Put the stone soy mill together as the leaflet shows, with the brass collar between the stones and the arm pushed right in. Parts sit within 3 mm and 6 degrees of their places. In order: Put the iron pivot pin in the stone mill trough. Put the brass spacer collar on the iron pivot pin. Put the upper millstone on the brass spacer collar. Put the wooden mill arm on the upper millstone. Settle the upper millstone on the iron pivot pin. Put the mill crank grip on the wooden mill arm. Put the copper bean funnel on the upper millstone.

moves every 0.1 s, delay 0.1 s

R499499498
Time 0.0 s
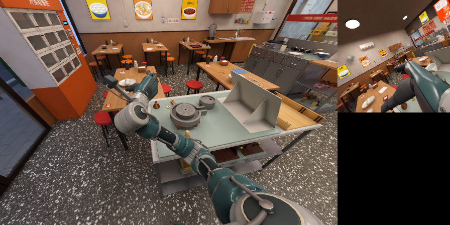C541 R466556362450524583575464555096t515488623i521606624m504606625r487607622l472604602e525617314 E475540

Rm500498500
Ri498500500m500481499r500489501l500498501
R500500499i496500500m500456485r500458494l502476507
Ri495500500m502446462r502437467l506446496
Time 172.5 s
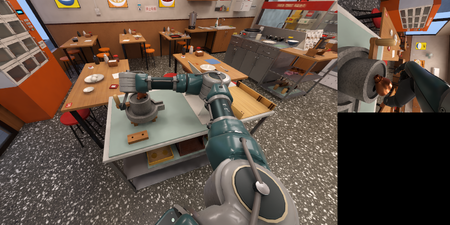C544 R453593392532575558413499550050t515502624i515592625m506543574r490541566l479539560e542560342 E458544

R508491511473501515500
R507492510474501515500
R506494509474500515500
R507494509473500515500
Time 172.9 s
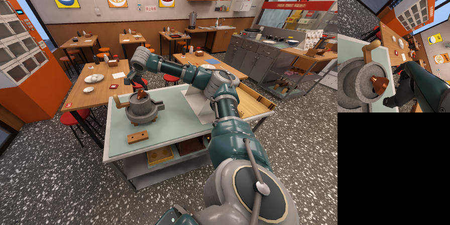C544 R456591395514596525414499551052t515501625i515592625m506543574r490541566l479539560e546560341 E458544

R507494509473500515500
R506495508475501515500
R505496507477501514500
R504497505482500511500
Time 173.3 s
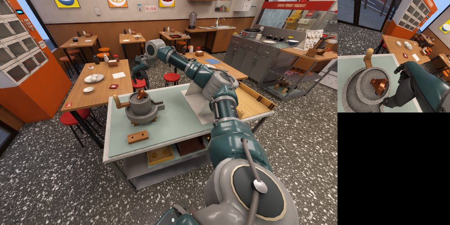C544 R458589398492599488414500552052t515501625i515592625m506543574r490541566l479539560e543562342 E458544

R503498503488500507500
R502498501493500503500
R500498499497500502500
R500499498499500501500e499497501
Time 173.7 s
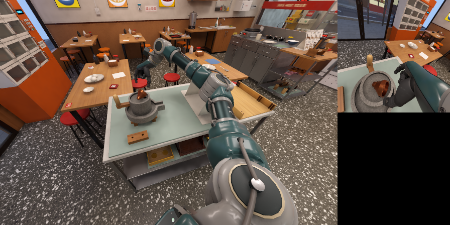C544 R459588399483594472414500551052t515501625i515592625m506543574r490541566l479539560e541563342 E458544

hold
hold
hold
hold
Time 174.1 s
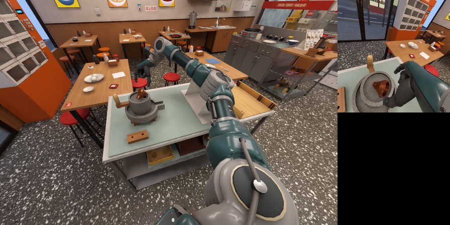C544 R459587399483594471414500551052t515501625i515592625m506543574r490541566l479539560e541561342 E458544

R501507496500505500500t500502500i500495501
R503515493500508500500t500504500
R502520491500507500500
R499522491t500501500i500499500
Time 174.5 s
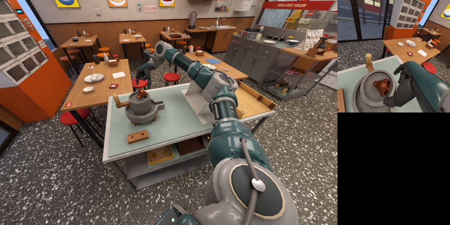C544 R459592398480594473419500558046t515504625i515588626m506543574r490541566l479539560e546564341 E458544

R496521492t500506500i500494500m500500499r500500499l500501499
R496517493t500504500i500498500m500501500r500500501l500501500
R497510495i500498500
Rt500503500i500498500m500500501
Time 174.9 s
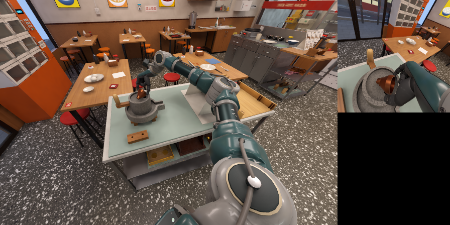C544 R458600396480594472419500559041t515508625i515584626m506544574r490541566l479540560e548567340 E458544

R500500498
Rt500503500i500497500l500499500
Rt500503500i500497500
Rt500503500i500496500
Rt500503500i500495500
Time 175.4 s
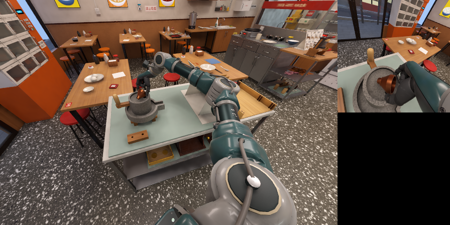C544 R458600395480594472419500559035t515512625i515581626m506544575r490541566l479539560e548567340 E458544

Rt500504500i500500499
Ri500495499m500500499r500500499
Rt501511499i501488499m500500497r500500497l501501498
Rt501516497i502481497l501500497
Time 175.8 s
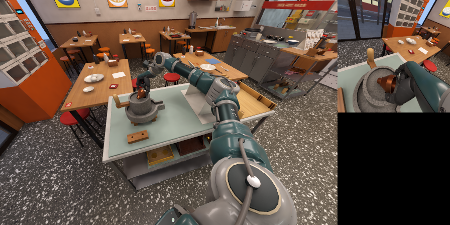C544 R458600396480594472419500559033t515513625i515579625m506544574r490541566l479539560e548567340 E458544

Rt501517497i502483497m500500497r500500497l501500497
R500498498t501519497i502481497m500500497r500500497l500500497
R500491498m500500497r500500497
R500482498501500499500m500500497r500500497l500500498
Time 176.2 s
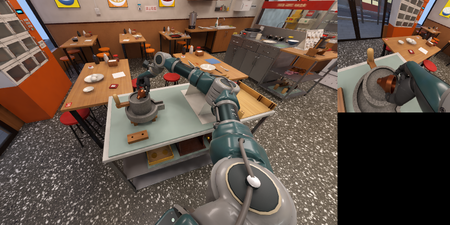C544 R458600395480594472419500559032t515514624i516578625m506544570r490540562l479539556e548566340 E458544

R500474496505500497500m500500497r500500497l501501498
R500471493510500493500
R501476492516500489500m500500497r499501497l500501498
R500484491520499486500
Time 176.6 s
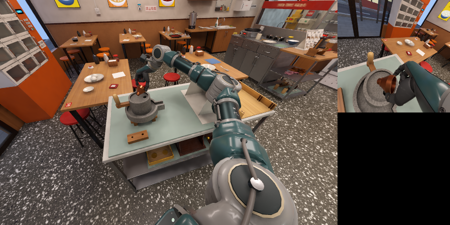C544 R458590394487597482419500559032t515514624i516577626m506544567r491540559l479540553e548562340 E458544

R499492492523499484500m500500497l500501498e500488500
R498496492524499483500e499490500
R498498493524499483500t502519497m500501498r500502499l500501499e495491501
R499500493523499483500
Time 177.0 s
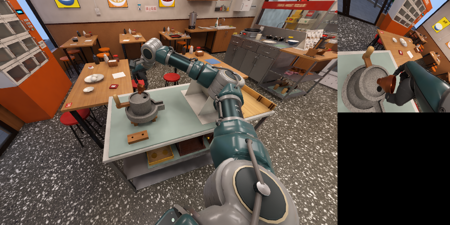C544 R459588393510598515418499558032t515514624i516577626m506544563r490541557l479541551e548558341 E458544

R499501493523499483500
R499502493523499484500
R498503494523499485500
R499504495520500486500
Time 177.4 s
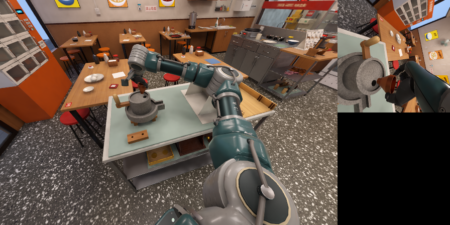C544 R459587392531583546417500556032t516514624i516577626m506545562r490543556l478542551e545556342 E458544

R499506495514500490500
R499507497508499494500
R501506498504500497500
R501505499
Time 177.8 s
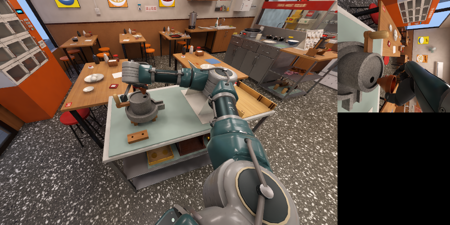C544 R459589392540569560417500556032t516514624i516577626m506545562r490543556l478542551e543558342 E458544

hold
hold
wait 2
R500499498
hold
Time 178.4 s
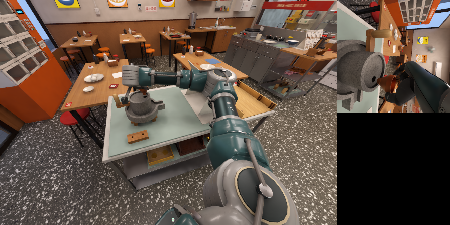C544 R460590392541569560417500556032t516514624i516577626m506545562r490543556l478542551e542558342 E458544

hold
R499506498
R499512498500500499500
R499514498
R499511498
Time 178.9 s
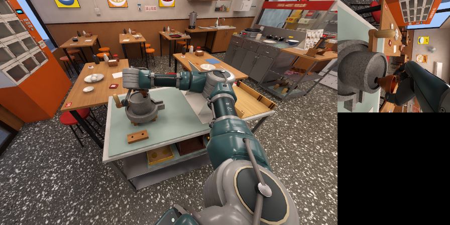C544 R459594392542569560417501556032t516514624i516577626m506545562r490543556l478542551e542559342 E458544

R500510498
R500509498
R500506498
hold
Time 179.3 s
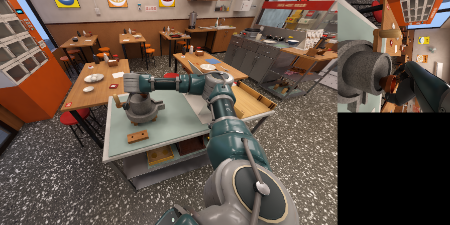C544 R459598392542569560417501556032t516514624i516577626m506545562r490543556l478542551e542561342 E458544

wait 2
Rt500509499i500491499
R500498499t499500500i500499500
Rt500499500i500501500
Rt500499500i500501500
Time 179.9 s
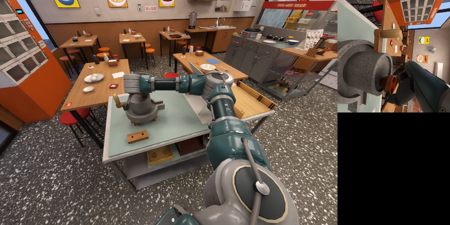C544 R459598392542569560417501556035t515512624i515579626m506545562r490543556l478542551e542561342 E458544

Rt500499500i500502500
R500497498t500498500i500502500e500497501
R497491494t500492500i500509500m500499504r500500503l500499503e498494500
R493483489t500491500i500511500m500499506r500499504e494493501
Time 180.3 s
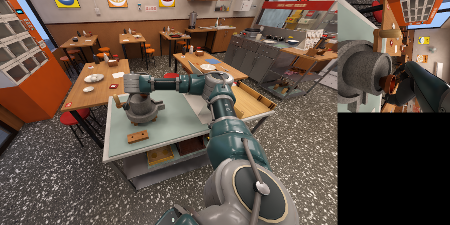C544 R459598391542569560417501556040t515509624i515583626m506544563r490543557l478541552e541561342 E458544

R488471482m500500507r500496505l501498506e491488501
R486459478m500500506r500498505e487483501
R485453475m500500505r500500504l500500503
R484454476m500500504r500501503l500500502
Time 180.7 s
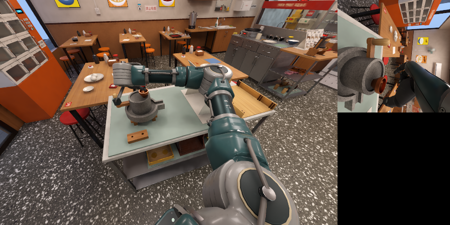C544 R454581384541569560417501556050t515502624i515591626m506544572r490540563l479540557e536553343 E458544

R487465480r500500502
R491475486r500500502
R496486492l500500501
Rr500500501
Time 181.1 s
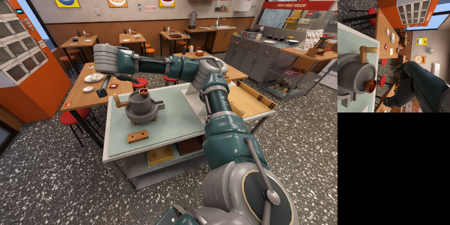C544 R450570378542569560417501556051t515502624i515591626m506544574r490540566l478539559e531548343 E458544

hold
hold
hold
hold
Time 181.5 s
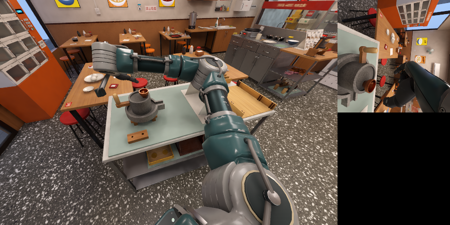C544 R450570378542569560417501556051t515502624i515591626m506544574r490540566l478540559e531548343 E458544

hold
hold
hold
hold
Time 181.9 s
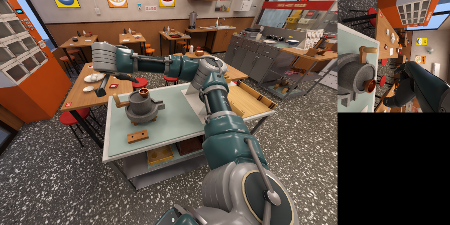C544 R450570378542569560417501556051t515502624i515591626m506544574r490540566l478540559e531548343 E458544

done
